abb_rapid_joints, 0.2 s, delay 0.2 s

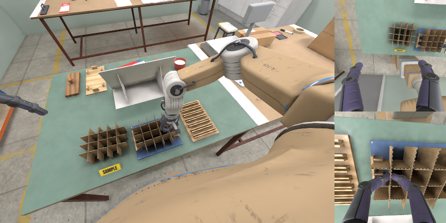R joints 78 21 -110 94 -62 -14 77, 357 -166 74, 4 5 -100, 8 99 6, 0, tips 0 -7 145, 0 7 146. L joints 141 26 -126 101 -72 41 -113, 383 256 415, 0 0 -100, 0 -100 0, 126, tips 0 75 146, 0 -74 147. Torso joints 599. Base. Head -25 55. Camera 82 -30 678, 52 -24 -82, -42 -91 0
T_ROB_R: MoveAbsJ [78.0,20.7,-110.1,94.0,-62.4,-14.4,76.5], vmax, fine, tool0;
T_ROB_R: g_MoveTo 0.0;
T_ROB_R: Set_thumb [0.0,-6.5,145.3];
T_ROB_R: Set_index [0.0,7.1,146.0];
T_ROB_L: MoveAbsJ [140.9,26.1,-125.8,101.4,-72.1,41.2,-112.6], vmax, fine, tool0;
T_ROB_L: g_MoveTo 126.1;
T_ROB_L: Set_thumb [0.0,74.6,146.0];
T_ROB_L: Set_index [0.0,-74.0,146.6];
Set_torso [599.2];
Set_base [0.0,0.0,0.0];
Set_head [-24.9,55.0];

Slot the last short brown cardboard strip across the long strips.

T_ROB_R: MoveAbsJ [77.9,20.7,-110.2,93.9,-62.3,-14.5,76.5], vmax, fine, tool0;
T_ROB_R: g_MoveTo 4.9;
T_ROB_R: Set_thumb [0.0,-11.3,145.8];
T_ROB_R: Set_index [0.0,11.7,146.3];
T_ROB_L: MoveAbsJ [140.8,26.1,-125.8,101.2,-72.1,41.3,-112.6], vmax, fine, tool0;
